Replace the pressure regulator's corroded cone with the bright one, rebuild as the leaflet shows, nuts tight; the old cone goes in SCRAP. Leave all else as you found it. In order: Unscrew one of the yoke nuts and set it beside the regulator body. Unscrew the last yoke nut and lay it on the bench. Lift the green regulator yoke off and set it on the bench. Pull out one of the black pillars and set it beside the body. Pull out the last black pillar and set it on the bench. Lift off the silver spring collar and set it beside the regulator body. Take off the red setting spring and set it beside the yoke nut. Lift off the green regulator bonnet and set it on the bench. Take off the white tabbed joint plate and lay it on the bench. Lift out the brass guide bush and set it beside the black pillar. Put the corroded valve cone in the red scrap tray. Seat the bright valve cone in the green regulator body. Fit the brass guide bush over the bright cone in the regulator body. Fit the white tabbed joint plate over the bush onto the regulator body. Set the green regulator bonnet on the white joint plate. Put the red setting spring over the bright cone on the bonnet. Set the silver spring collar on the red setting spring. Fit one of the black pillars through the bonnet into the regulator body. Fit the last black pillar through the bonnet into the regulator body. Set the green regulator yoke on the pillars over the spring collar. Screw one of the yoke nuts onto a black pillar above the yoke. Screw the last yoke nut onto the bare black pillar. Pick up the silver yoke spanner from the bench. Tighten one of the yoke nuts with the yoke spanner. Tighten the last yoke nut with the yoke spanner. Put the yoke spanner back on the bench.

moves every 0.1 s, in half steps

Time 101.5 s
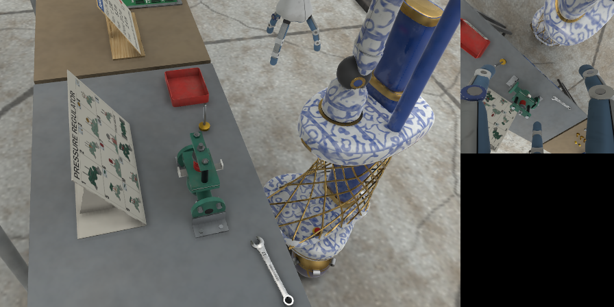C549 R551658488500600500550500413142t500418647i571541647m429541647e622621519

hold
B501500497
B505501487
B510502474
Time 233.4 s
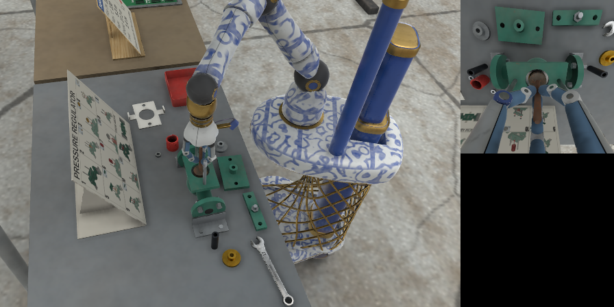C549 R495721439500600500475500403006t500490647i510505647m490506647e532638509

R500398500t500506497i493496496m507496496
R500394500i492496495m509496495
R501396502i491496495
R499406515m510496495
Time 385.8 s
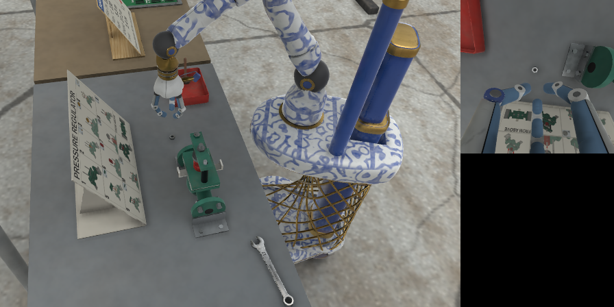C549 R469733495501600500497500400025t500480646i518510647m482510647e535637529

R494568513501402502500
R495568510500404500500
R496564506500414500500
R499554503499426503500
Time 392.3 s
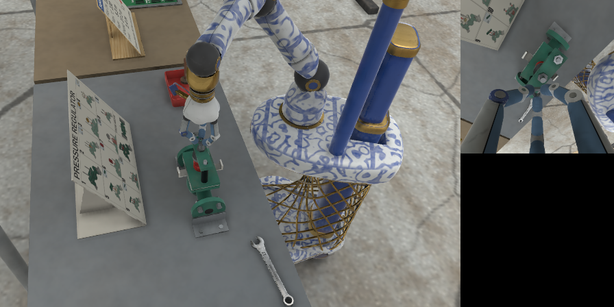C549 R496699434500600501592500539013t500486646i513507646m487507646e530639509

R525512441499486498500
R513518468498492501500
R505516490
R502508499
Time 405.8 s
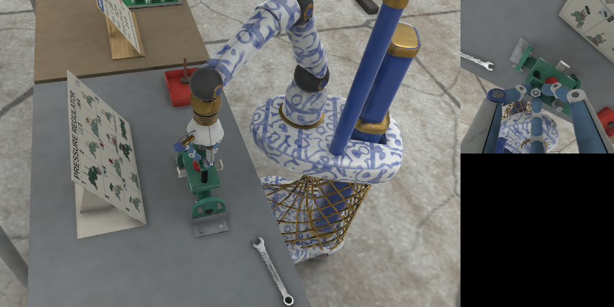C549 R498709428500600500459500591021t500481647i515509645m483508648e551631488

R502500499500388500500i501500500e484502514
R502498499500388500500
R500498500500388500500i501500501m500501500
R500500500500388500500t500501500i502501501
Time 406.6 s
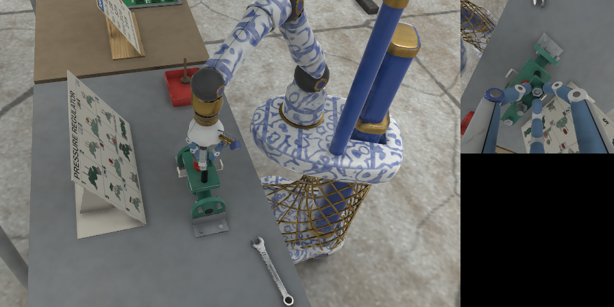C549 R498709428500600500413500451024t500480646i517510646m482510647e546632493

R501498502500388500500
R501498502500388500500
R502500499500388500500
R500500500500388500500
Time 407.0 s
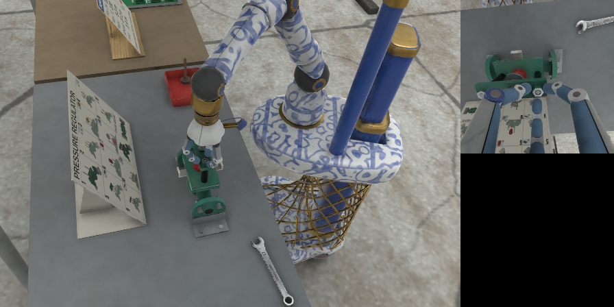C549 R498709428500600500477500403024t500480646i517510646m482510647e543633495

R500500500500388500500
R500500500500388500500e475512515
R500500500500388500500
R500498500500388500500
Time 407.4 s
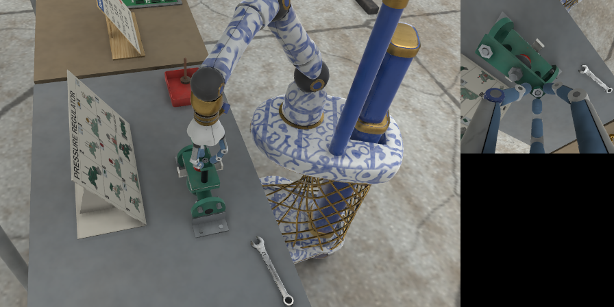C549 R498709428500600500556500417024t500480646i517510646m482510647e538635498

R500498500501388502500
R500500500501388502500
R500500500500388500500
R500500500500388500500
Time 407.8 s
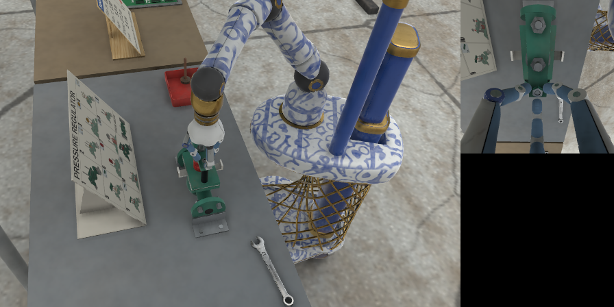C549 R498709428500600500599500485024t500480646i517510646m482510647e534638501

R500498500500396500500
R502498499500434500500
R500500500500476500500
hold
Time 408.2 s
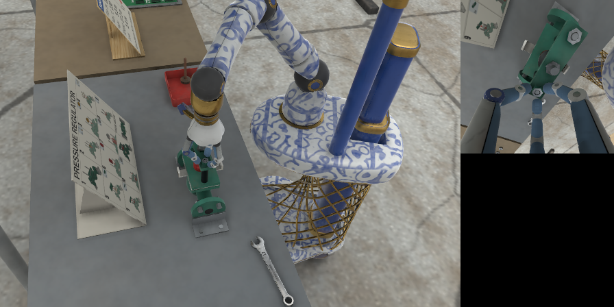C549 R498709428500600500597500525024t500480646i517510646m482510647e530640502

R500500500500500500500
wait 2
R501502502500504500500t500505500i496498500m505497500
R501502502500514500500
R500502500500552500500t500505500i496498500m505497500
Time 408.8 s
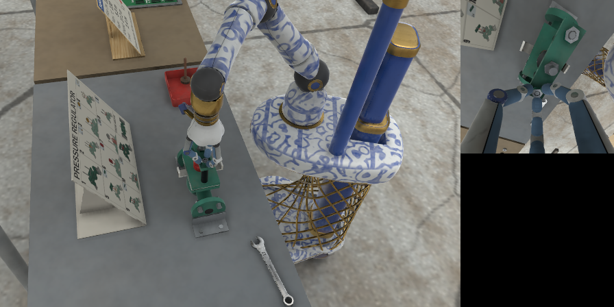C549 R498710428500600500599500516017t500484646i514508647m485508647e531640502

R500500500500590500500t500505500i496497500m505497499
R500500500500608500500t500502500i496497500m501500499e520488489
R500500500500612500500t500502499i497499499m504497498
R501502502500612500500t500505497i493497496m508495496
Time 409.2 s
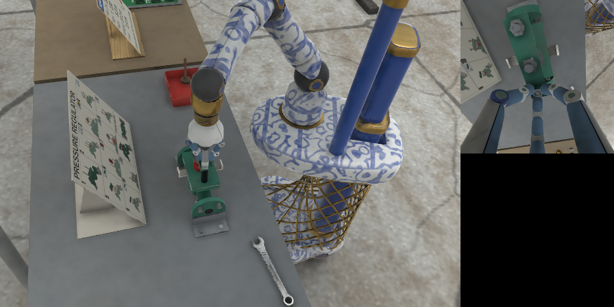C549 R498710428500600500581500441014t500486647i513507647m487508647e535637500

R500500500500612500500
R500500500499612498500
R498500501499612498500m507495497
R499500503500612500500m506495497
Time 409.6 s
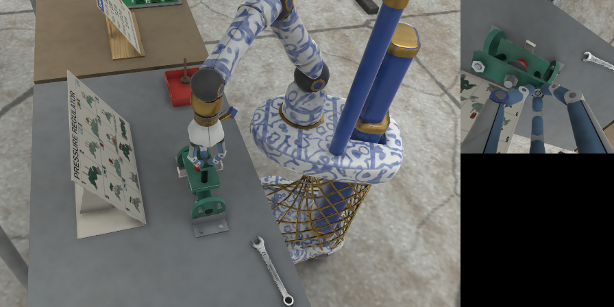C549 R498710427500600500512500401013t500486646i513507647m488508647e540635497

R501500502500612500500
R500500500500612500500
R498500501500612500500
R498500501500612500500
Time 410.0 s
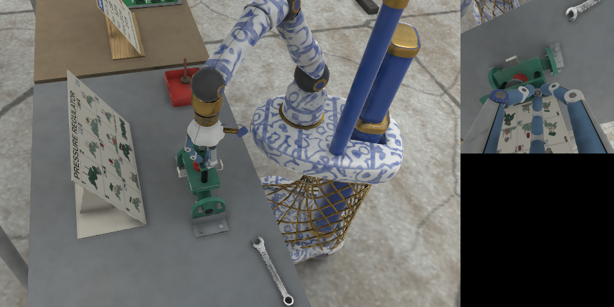C549 R498710427500600500435500424013t500486646i513507647m488507647e544633494

R499500503500612500500
R499500503500612500500
R501500502500614500500
R498500501500612500500
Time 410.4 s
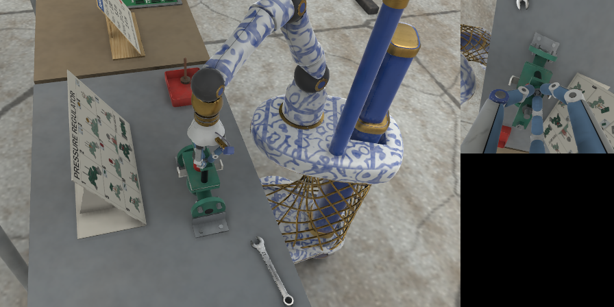C549 R498710427500600500400500497013t500486646i514507647m488507647e547632492

R498500501500612500500
R499500503500612500500
R499502503500612500500
R498502501500612500500i493499497m504497498
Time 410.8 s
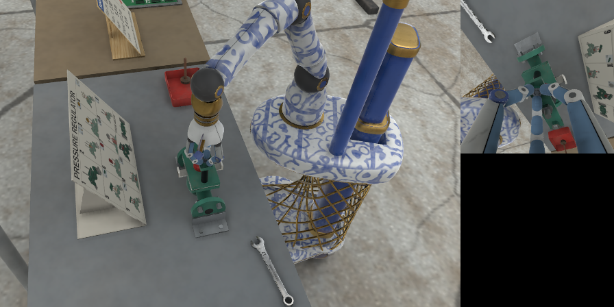C549 R498710427500600500430500571012t500485646i513506646m488506646e550632490

R498502501500612500500
R498500501500612500500
R499500503500612500500
R499502503500612500500i496498498
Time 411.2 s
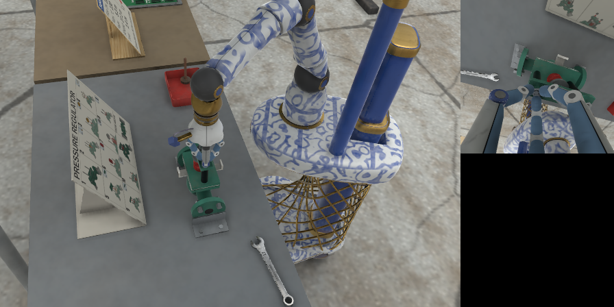C549 R498709427500600500504500600011t500485646i510507645m487506647e552631488

R498502501500606500500
R498502501502568499500i499498499m506498497
hold
hold
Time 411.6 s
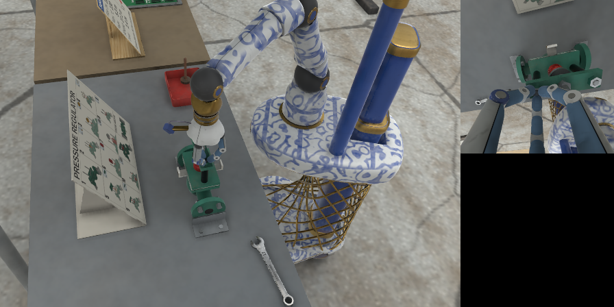C549 R498709427500600500544500590007t500489645i509505644m489506646e553631486

Ri498499499m506497497
Rt500502499
R498504501500496500500t500499500i501501500m502499499
R498502501500484500500t500494502i505503502m497502501
R500502500500444500500t500491502i508505502m494504501
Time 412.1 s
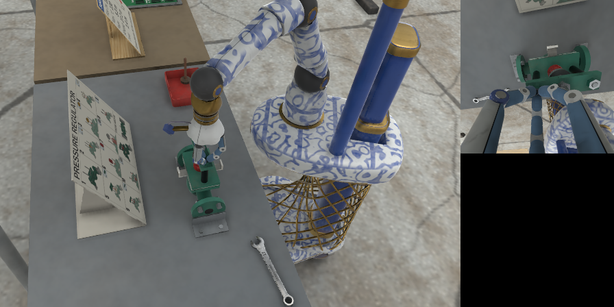C549 R498709428500600500535500594010t500487645i511506645m489506645e553631486

R500502500500404500500t500490502i508504502m493505501
R500502500500386500500t500493501m494504501
R500500500498382501500t500498501i502501501m497502501e484500516
R500498500498382501500
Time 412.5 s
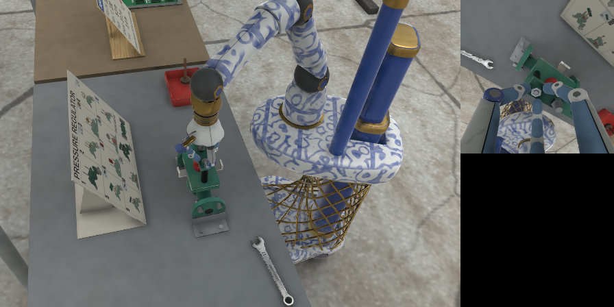C549 R498709428500600500455500589025t500479647i517510646m482510647e551632488

R500498500500382500500t500501500
R502500499500382500500m501500500
R500500500500382500500
R500498500500382500500
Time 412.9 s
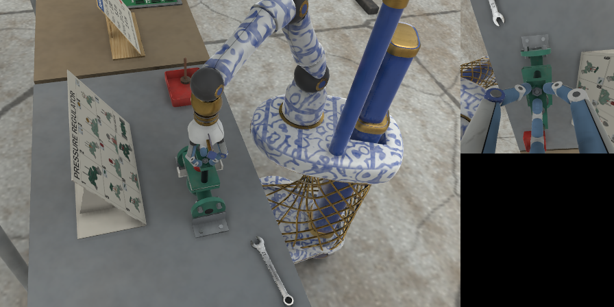C549 R498709428500600500403500523024t500480647i517510647m483510647e548632491

R500500500500384500500
R500500500500384500500
R501500502500382500500
R500500500500382500500
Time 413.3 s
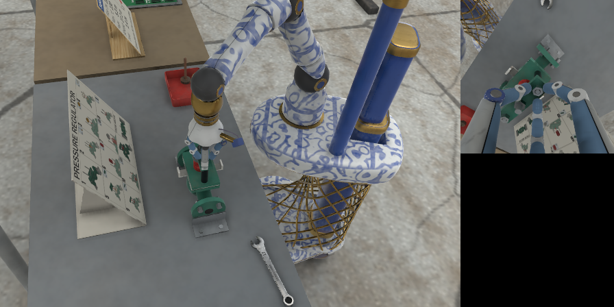C549 R498709428500600500419500441024t500480647i517510647m483510647e546633493

R500500500500382500500
R500498500500382500500
R500498500500384500500e478508516
R500500500500384500500
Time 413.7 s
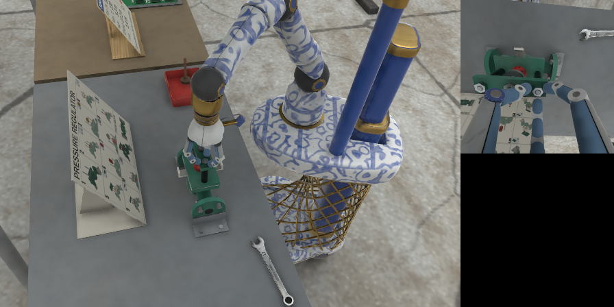C549 R498709428500600500492500400024t500480647i517510647m483510647e542634496

R500500500500382500500
R502500499500382500500
R500500500500390500500
R500500500500432500500
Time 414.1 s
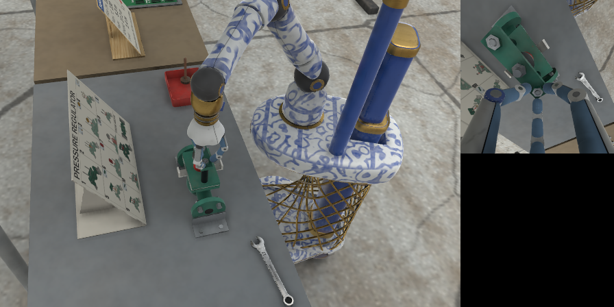C549 R498709428500600500567500425024t500480647i517510647m483510647e537636498

R500500500500474500500
hold
hold
hold
R500500500500506500500t500505500i495498500m505497500
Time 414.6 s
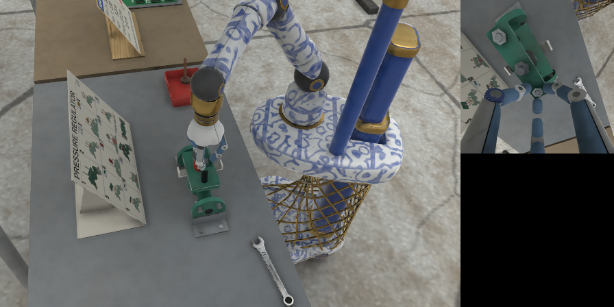C549 R498709428500600500570500429024t500480647i517510647m483510647e537636499

R500502500500516500500
R500502500500554500500t500505500i495497500m505497500
R501500502500596500500t500505500i495497500m505497500
R501500502500616500500t500505500i499500499m501499499
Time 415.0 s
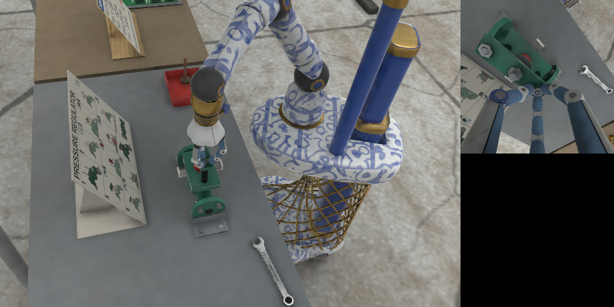C549 R498710428500600500538500408015t500486647i514507648m487509648e539635497

R500500500500620500500t500503498i494497496m506495496
R500502500500620500500t500509495i486492491m514490491
R500502500500620500500t500514491i478488486m521486486
R501500502500622500500t500512493i483491490m516490490
